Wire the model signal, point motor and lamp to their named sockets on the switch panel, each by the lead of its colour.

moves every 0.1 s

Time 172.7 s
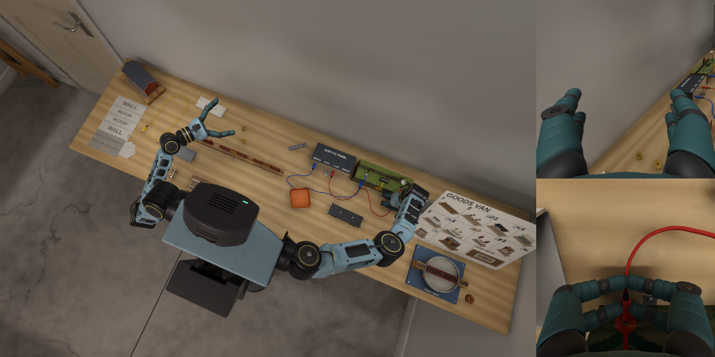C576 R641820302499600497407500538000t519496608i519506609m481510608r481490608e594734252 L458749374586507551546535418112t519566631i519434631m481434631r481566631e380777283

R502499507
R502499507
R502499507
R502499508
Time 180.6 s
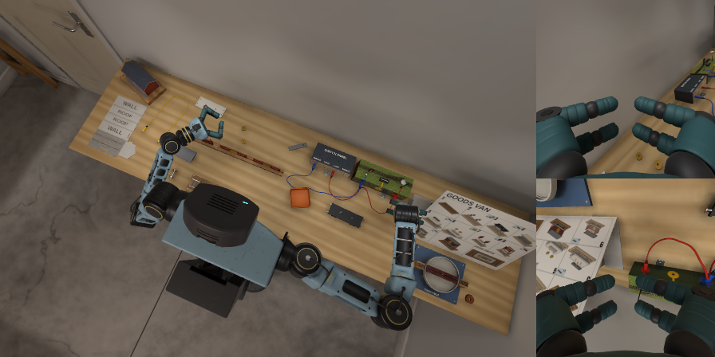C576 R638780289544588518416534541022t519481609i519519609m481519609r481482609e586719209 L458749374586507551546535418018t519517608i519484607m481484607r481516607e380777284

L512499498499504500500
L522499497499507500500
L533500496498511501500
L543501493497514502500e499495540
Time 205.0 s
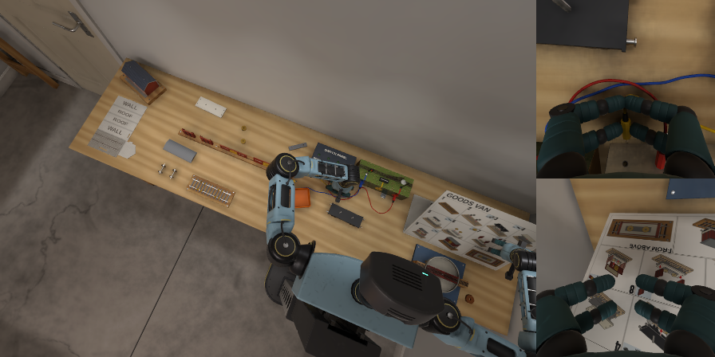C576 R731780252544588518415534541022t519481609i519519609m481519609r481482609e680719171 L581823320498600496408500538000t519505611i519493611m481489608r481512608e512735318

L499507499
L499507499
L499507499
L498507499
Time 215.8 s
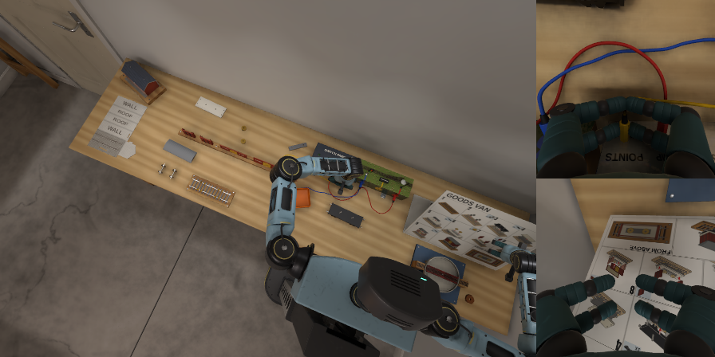C576 R730779251544588519415534541022t519481609i519519609m481519609r481482609e680719172 L584821329500600499408500539000t519506608i519495608m481488608r481509609e516737318

L501498507
L501498505
L500498503
L500498503
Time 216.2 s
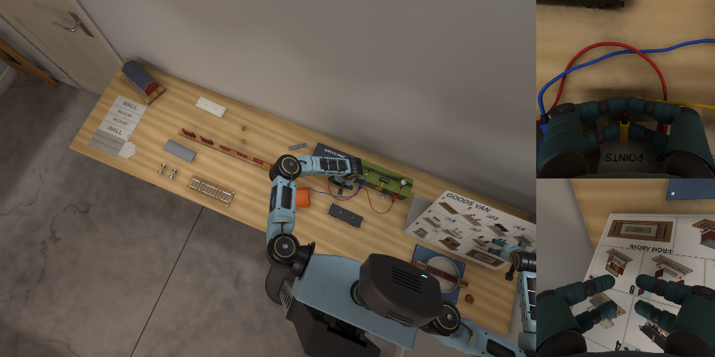C576 R731780252544588519415534541022t519481609i519519609m481519609r481482609e680719172 L584821329500600499408500539000t519505608i519495608m481488608r481509609e515737318

hold
hold
hold
L499499500
L498499497t500487487i500519479
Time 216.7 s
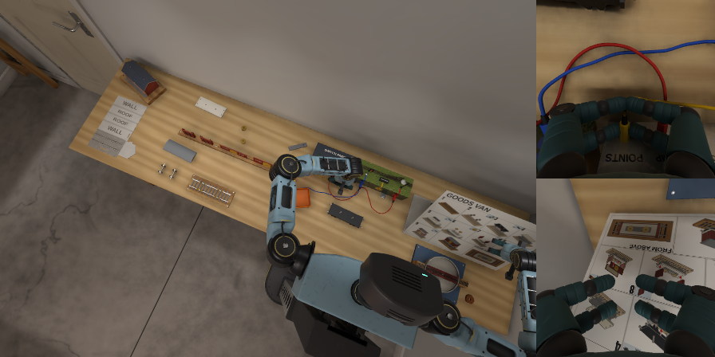C576 R731780252544588518415534541022t519481609i519519609m481519609r481482609e680719172 L584821329500600499408500538000t519505608i519495608m481488608r481509609e515737318

Lt500491492i500514486m500518485r500483485
Lt500501498i500501496m500507495r500495495
Lt500509501i500491501m500497500r500505500
Lt500510501i500489501m500496500r500506500
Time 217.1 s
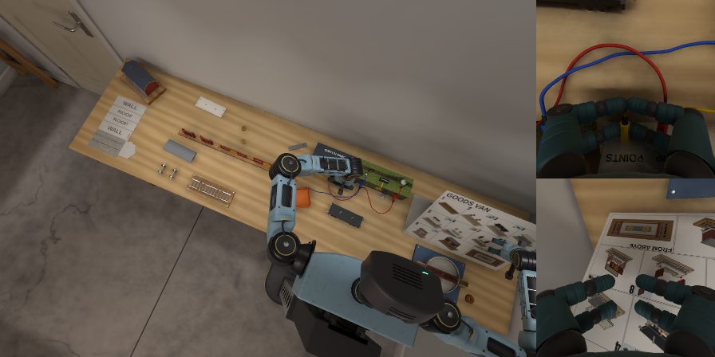C576 R731780253544588518415534541022t519481609i519519609m481519609r481482609e680719171 L584821329499600499408500538003t519510608i519491607m481487609r481512609e514736318

L497499498t500510502i500489502r500506500
Lt500504501i500494501m500497500
Li500499500m500499500r500501500
L499499500t500502500i500498500m500497500r500502500
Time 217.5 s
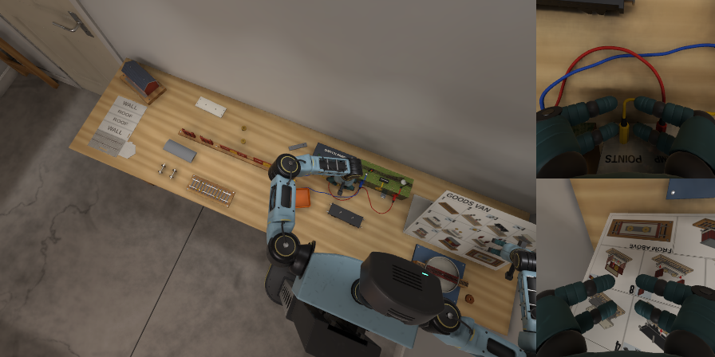C576 R731780252544588518415534541022t519481609i519519609m481519609r481482609e680719171 L584821328500600499408500538017t519516609i519484609m481484609r481517609e514736318

L500496500
L499491500501501499500
L496483499503503497500
L492476497505505495500e480485503
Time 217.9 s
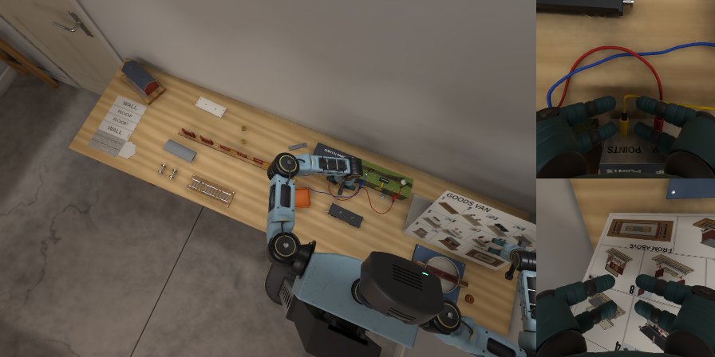C576 R731780252544588518415534541022t519481609i519519609m481519609r481482609e680719171 L584818328501600501408501540021t519519609i519482609m481481609r481518609e513735318

L486471495507509494500e472480503
L480468493508513493500e464479501
L473471492510516494500e458481498
L467476491512517495500e455483495
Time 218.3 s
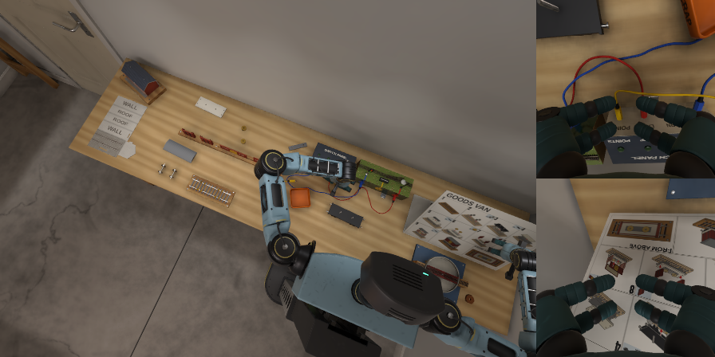C576 R731780252544588518415534541022t519481609i519519609m481519609r481482609e680718171 L579809327509599509414503551021t519519609i519482609m481481609r481518609e501729319

L464484491514518495500
L463490491515517495500
L462495491516517496500
L461499489516516498500
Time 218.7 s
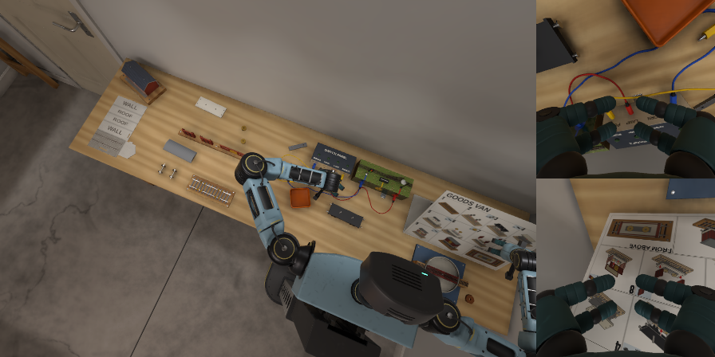C576 R731780252544588518415534541022t519481609i519519609m481519609r481482609e680719171 L566804324518595525427496569021t519519609i519482609m481481609r481518609e486725315

L460500488513516501500
L458500487509517505500
L458499487503517509500
L458498487498517513500
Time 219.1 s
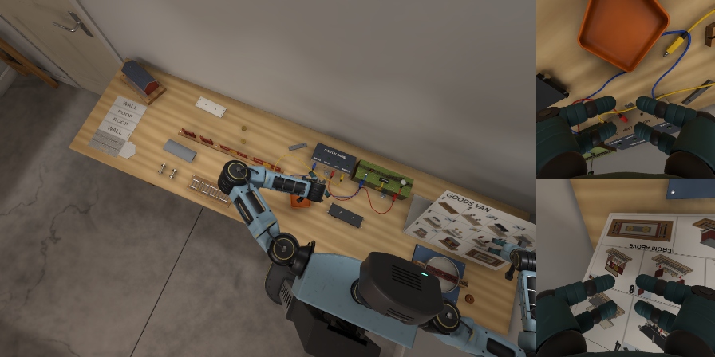C576 R731780252544588518415534541022t519481609i519519609m481519609r481482609e680719171 L552804320518594530443485581021t519519609i519482609m481481609r481518609e472725308

L458498487494516515500
L459498487491516516500
L459498487490517515500
L458499486490518513500
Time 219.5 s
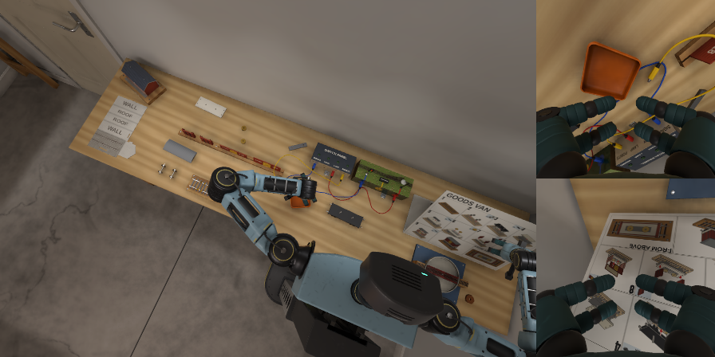C576 R731780252544588518415534541022t519481609i519519609m481519609r481482609e680719171 L539804315507598519462485591021t519519609i519482609m481481609r481518609e464723301

L457503486490519512500
L457507486490519510500
L460512488490518509500
L466517490491517507500
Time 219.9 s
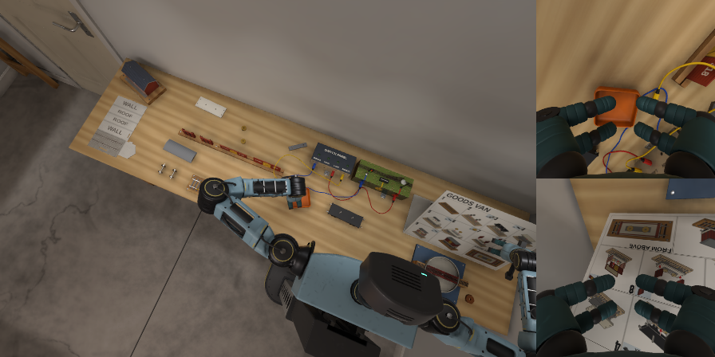C576 R731780252544588518415534541022t519481609i519519609m481519609r481482609e680719172 L525806311499600508483492598021t519519609i519482609m481481609r481518609e456723293

L474521492492514505500
L482522494493511504500
L489519496495507502500
L494515498497504501500
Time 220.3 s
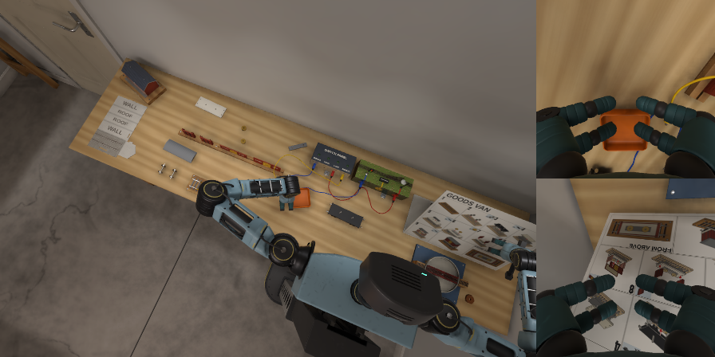C576 R731780253544588518415534541022t519481609i519519609m481519609r481482609e680719172 L520812309496600501495499600021t519519609i519482609m481481609r481518609e455724291

L497509499
hold
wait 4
L500500499
hold
